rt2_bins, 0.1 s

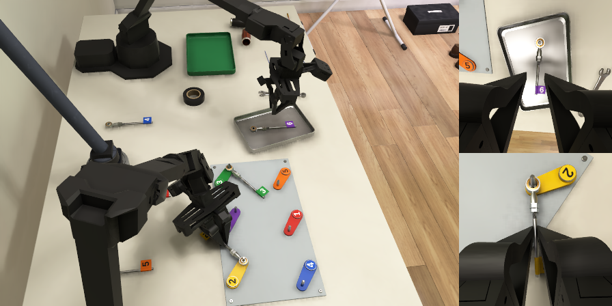R 251 -218 15, 27 -38 -89, -80 -60 1, 5. L 422 106 86, -11 -3 -99, -1 100 -3, 24. Camera 204 -652 801, 9 65 -75, 99 -12 1

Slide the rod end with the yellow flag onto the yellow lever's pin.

0 127 127 128 127 129 127 166 128 128 128 128 128 128 164
